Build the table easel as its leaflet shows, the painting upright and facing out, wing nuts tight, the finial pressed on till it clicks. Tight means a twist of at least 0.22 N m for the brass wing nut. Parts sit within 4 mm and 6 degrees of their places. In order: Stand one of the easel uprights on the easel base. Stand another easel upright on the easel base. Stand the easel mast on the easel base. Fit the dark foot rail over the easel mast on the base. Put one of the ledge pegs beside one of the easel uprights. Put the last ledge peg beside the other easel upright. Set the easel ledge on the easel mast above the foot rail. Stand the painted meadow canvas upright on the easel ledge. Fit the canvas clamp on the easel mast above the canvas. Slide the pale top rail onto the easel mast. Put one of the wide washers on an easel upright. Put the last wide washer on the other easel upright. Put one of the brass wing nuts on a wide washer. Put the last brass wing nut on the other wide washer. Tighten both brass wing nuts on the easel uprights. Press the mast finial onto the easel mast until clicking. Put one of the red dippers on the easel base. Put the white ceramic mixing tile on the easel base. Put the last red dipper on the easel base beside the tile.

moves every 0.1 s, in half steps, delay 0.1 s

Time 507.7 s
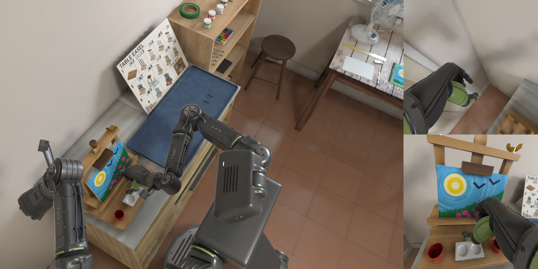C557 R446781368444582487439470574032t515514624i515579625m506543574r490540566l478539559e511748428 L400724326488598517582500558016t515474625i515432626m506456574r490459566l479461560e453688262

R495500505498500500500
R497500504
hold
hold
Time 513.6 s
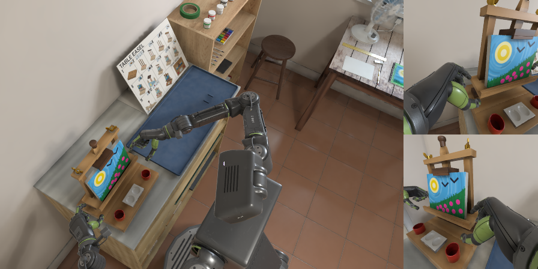C557 R458782403455564438411462525040t515509624i515584625m506543574r490540567l478539559e572752452 L423783339515568572582532453039t515490625i515416626m506456574r490459566l479461560e458738224

L530494500511520507500
L522492499507514505500
L514492500504508503500
L508494501502504502500
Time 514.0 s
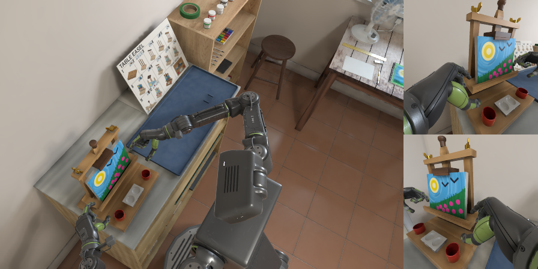C557 R458782403455564438411462525040t515509624i515584625m506543574r490540567l478539559e572752452 L428782340520565574575538446039t515490625i515416626m506456574r490459566l479461560e460741223

L504498499
hold
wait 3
R502498500 L502498502
R502498502
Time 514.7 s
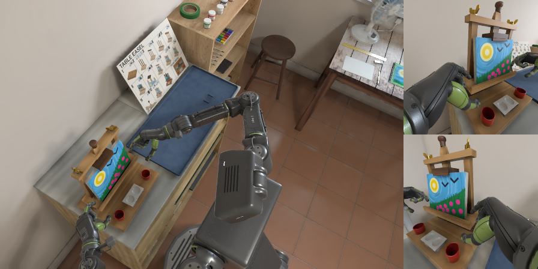C557 R458782403455564438411462525040t515509624i515584625m506543574r490540567l478539559e572752452 L429782340521565573575538445039t515490625i515416626m506456574r490459566l479461560e460741223

hold
hold
hold
hold
Re494486503
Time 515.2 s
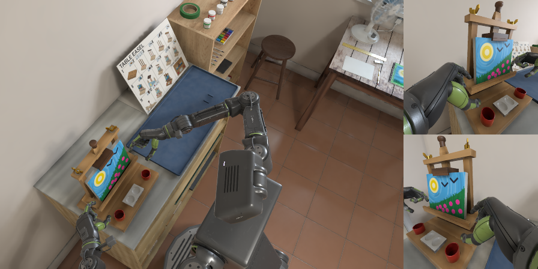C557 R458782403455564438411462525040t515509624i515584625m506543574r490540567l478539559e572751453 L429782340521565573575538445039t515490625i515416626m506456574r490459566l479461560e460741223

Re493476505
hold
Re496486503
hold
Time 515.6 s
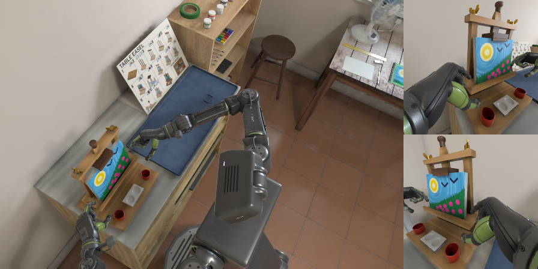C557 R458782403455564438411462525040t515509624i515584625m506543574r490540567l478539559e571748453 L429782340521565573575538445039t515490625i515416626m506456574r490459566l479461560e460741223

hold
hold
hold
R499498490 L503498510500498502500
R494500483 L504498518501496504500
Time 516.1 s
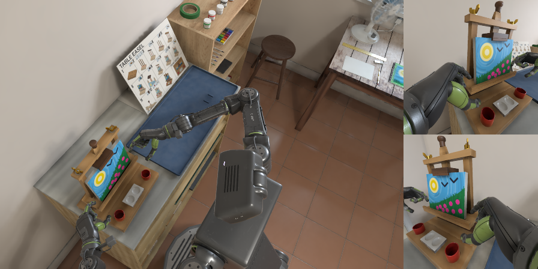C557 R458782403455564438411462525040t515509624i515584625m506543574r490540567l478539559e570748453 L429782340521565573575538446039t515490625i515416626m506456574r490459566l479461560e460741223

R494500483 L506498517
R494498487 L506498513
R496496488 L508496511
R499498490 L507496509
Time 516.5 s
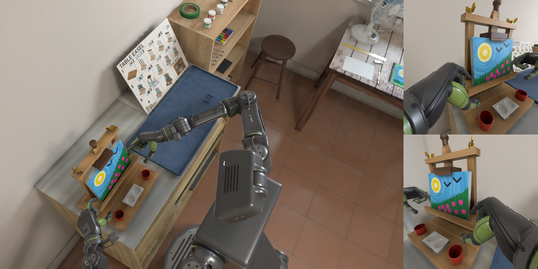C557 R456782399455564438411462525040t515509624i515584625m506543574r490540567l478539559e568752452 L429782344519565574575539447039t515490625i515416626m506456574r490459566l479461560e458743225

hold
hold
L506500503
R503500494i502500500 Li502499500
